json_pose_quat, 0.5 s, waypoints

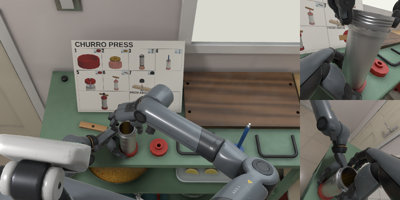R 471 54 166, 0 -1 -100, -7 100 -1, 68, tips 17 4 124, 27 89 125, 6 89 125, -13 40 66. L 469 63 24, 4 -72 -69, -100 -5 0, 64, tips 17 -7 124, 27 -87 125, 6 -88 124, -14 -43 56. Base. Camera -59 -193 1223, 52 17 -84, 31 -95 0
{"right": {"position": [0.471, 0.054, 0.166], "rotation": [0.002, -0.035, 0.999, -0.007], "gripper": 0.068, "thumb": [0.017, 0.004, 0.124], "index": [0.027, 0.089, 0.125], "middle": [0.006, 0.089, 0.125], "ring": [-0.013, 0.040, 0.066]}, "left": {"position": [0.469, 0.063, 0.024], "rotation": [0.270, 0.669, -0.633, 0.282], "gripper": 0.064, "thumb": [0.017, -0.007, 0.124], "index": [0.027, -0.087, 0.125], "middle": [0.006, -0.088, 0.124], "ring": [-0.014, -0.043, 0.056]}, "base": [0.000, 0.000, 0.000]}

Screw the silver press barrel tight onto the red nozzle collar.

{"right": {"position": [0.470, 0.056, 0.169], "rotation": [-0.002, -0.511, 0.860, -0.001], "gripper": 0.069, "index": [0.028, 0.089, 0.125]}, "left": {"rotation": [0.272, 0.669, -0.632, 0.280], "gripper": 0.049, "thumb": [0.020, -0.033, 0.121], "index": [0.026, -0.074, 0.124], "middle": [0.005, -0.075, 0.122], "ring": [-0.013, -0.043, 0.056]}}
